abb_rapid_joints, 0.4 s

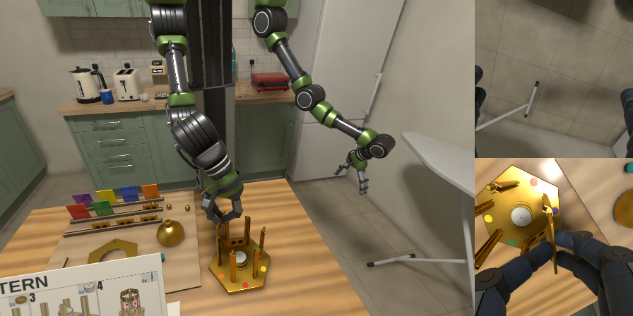R joints 10 35 81 28 -92 133, 683 -281 1045, -6 -6 -100, -72 -69 8, 0, tips 0 -8 144, 12 7 146, -12 7 146. L joints 18 37 41 -13 -116 -19, 568 399 839, 0 0 -100, -100 0 0, 126, tips 0 75 145, 12 -74 147, -12 -74 147. Torso joints 707. Base. Camera 1056 -428 1484, -75 38 -54, 45 89 1
T_ROB_R: MoveAbsJ [9.8,34.8,80.6,27.9,-92.4,133.0], vmax, fine, tool0;
T_ROB_R: g_MoveTo 0.0;
T_ROB_R: Set_thumb [0.0,-7.6,144.4];
T_ROB_R: Set_index [11.5,7.3,145.9];
T_ROB_R: Set_middle [-11.5,6.8,146.3];
T_ROB_L: MoveAbsJ [17.8,37.1,40.8,-12.7,-115.8,-19.4], vmax, fine, tool0;
T_ROB_L: g_MoveTo 126.1;
T_ROB_L: Set_thumb [0.0,75.2,145.4];
T_ROB_L: Set_index [11.5,-74.1,146.5];
T_ROB_L: Set_middle [-11.5,-74.1,146.5];
Set_torso [706.9];
Set_base [0.0,0.0,0.0];

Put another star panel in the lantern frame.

T_ROB_R: MoveAbsJ [9.8,34.4,79.8,28.3,-92.2,132.0], vmax, fine, tool0;
T_ROB_R: Set_thumb [0.0,5.5,137.9];
T_ROB_R: Set_index [11.5,-2.9,141.4];
T_ROB_R: Set_middle [-11.5,-4.1,141.5];
Set_base [0.0,0.1,0.0];
